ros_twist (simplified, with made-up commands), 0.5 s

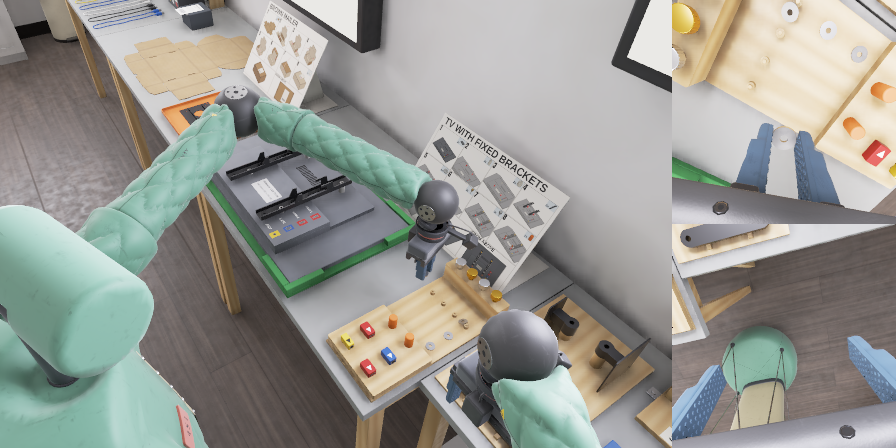R 519 -296 289, 0 0 -100, 0 -100 0, 110. L 749 80 127, 0 0 -100, -95 -32 0, 21. Camera 161 -462 1019, 39 61 -69, 84 -54 0

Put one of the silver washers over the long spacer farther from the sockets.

right_twist: {linear: {x: 0.000, y: -0.001, z: 0.000}, angular: {x: 0.00, y: 0.00, z: 0.00}}
right_gripper: {position: 0.110}
left_twist: {linear: {x: 0.021, y: 0.232, z: 0.008}, angular: {x: 0.00, y: 0.01, z: -0.12}}
left_gripper: {position: 0.017}
